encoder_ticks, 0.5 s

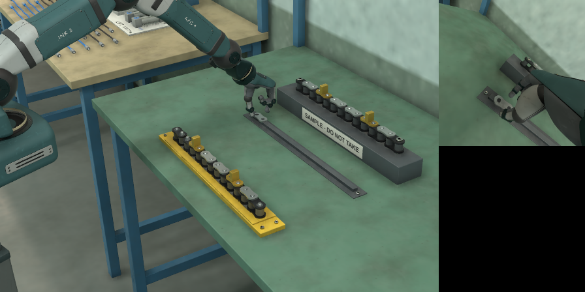R joints 11 62 74 7 6, 756 -120 37, 2 6 -100, 96 -27 0, 20, tips 15 22 125, 15 71 125, 6 44 74. Torso joints 743. Base. Camera -559 -1305 950, 60 62 -50, 70 -72 -5
2176,2753,2890,2127,2113,20,15,22,125,15,71,125,6,44,74,743,0,0,2048

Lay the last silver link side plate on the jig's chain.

2176,2772,2882,2115,2113,11,15,28,125,15,66,125,6,44,74,743,0,0,2048
